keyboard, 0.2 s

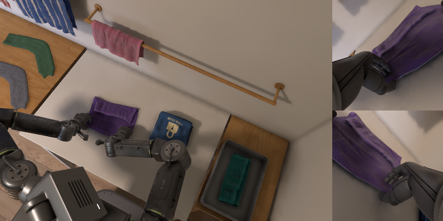R -123 1187 409, 1 100 5, 29 -5 95, 25, tips 13 24 103, 18 60 105, 4 63 104, -11 60 102, -23 61 91. L -301 1186 466, 2 100 5, -29 5 -95, 25, tips 13 -24 103, 18 -61 105, 3 -62 104, -11 -60 102, -24 -62 92. Base. Camera 1999, 7 90 43, 100 -8 0

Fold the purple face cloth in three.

R> w2 x24 thumb 1 5 -2 index 0 -4 -1 middle 0 -4 -1 ring 0 -3 0 little 0 -3 0 L> d1 w1 x16 thumb -1 6 2 index 0 -2 1 middle 0 1 1 ring 0 1 0 little 0 1 0
